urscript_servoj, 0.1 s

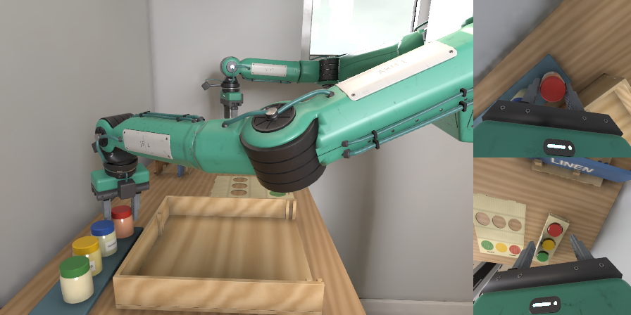R joints 73 40 -69 68 -106 94 -11, 724 -354 173, 0 -1 -100, 59 -81 0, 73. L joints 63 22 -60 51 62 -76 -14, 798 233 53, 17 -12 -98, -59 -81 0, 50. Torso joints 741. Base. Camera 353 816 390, 27 -92 -27, -96 -29 1
servoj([1.2746, 0.6972, -1.2068, 1.1916, -1.8526, 1.6430, -0.1841]) # right
rq_move(86) # right
servoj([1.0916, 0.3846, -1.0419, 0.8833, 1.0735, -1.3213, -0.2480]) # left
rq_move(140) # left
set_torso([0.741])
set_base([0.000, 0.000, 0.0000])

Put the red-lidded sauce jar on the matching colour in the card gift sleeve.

rq_move(177) # left
set_base([0.000, 0.000, 0.0001])
